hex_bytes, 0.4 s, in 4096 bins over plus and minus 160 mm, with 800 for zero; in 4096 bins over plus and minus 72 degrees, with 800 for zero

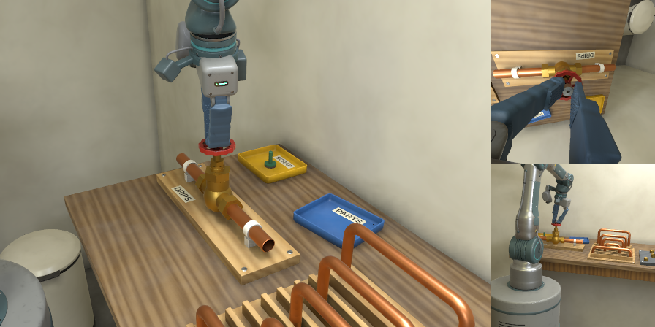R -47 302 692, -2 98 22, -22 -22 95, 16. Camera 458, 0 46 89, 100 0 0

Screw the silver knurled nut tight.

7AF7D87FC8206C5D47FFF
